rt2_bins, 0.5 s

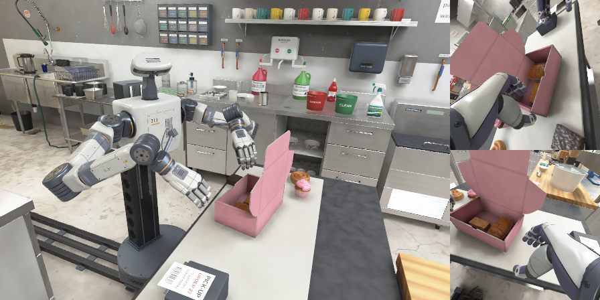R 594 -240 1010, -9 43 -90, 98 21 0, 58, tips 15 10 124, 21 83 125, 4 83 125, -12 84 122, -27 86 109. L 563 52 1002, 21 2 -98, -78 60 -16, 52, tips 15 -13 124, 21 -80 126, 4 -80 126, -13 -81 122, -27 -83 110. Camera 1129 -774 1484, -57 72 -39, 77 63 3

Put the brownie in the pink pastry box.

0 128 128 128 128 128 128 102 128 128 128 128 128 128 128 128 128 128 128 128 128 128 128 96 143 121 147 116 58 117 128 128 128 128 128 128 128 128 128 128 128 128 128 128 128
